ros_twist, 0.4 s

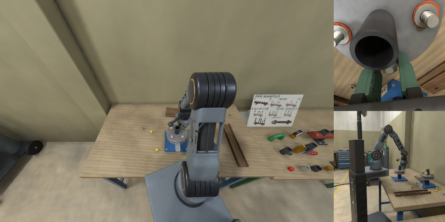R 387 -116 974, 0 0 -100, 92 39 0, 25. Base. Head -21 48. Camera 14 138 1610, 63 -24 -74, -36 -93 0

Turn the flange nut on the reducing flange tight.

twist: {linear: {x: 0.000, y: 0.000, z: 0.002}, angular: {x: 0.00, y: 0.00, z: 0.01}}
gripper: {position: 0.002}
cmd_vel: {linear: {x: 0.000, y: 0.000}, angular: {z: 0.000}}
head: {pan: 0.00, tilt: 0.00}
